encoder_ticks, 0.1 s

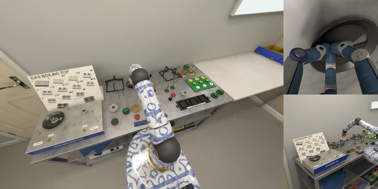R joints -6 58 -11 70 15 35 -9, 723 -5 880, 32 0 -95, 95 -1 32, 0, tips 0 -7 146, 7 4 147, -6 3 147. Torso joints 576. Base. Camera 13 128 1595, 61 -19 -77, -31 -95 0
1984,2709,1925,2840,2221,2446,1941,0,0,-7,146,7,4,147,-6,3,147,576,0,0,2048

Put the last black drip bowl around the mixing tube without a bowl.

1984,2676,1930,2912,2222,2410,1931,1,0,-4,145,1,0,144,0,-1,144,576,0,0,2048
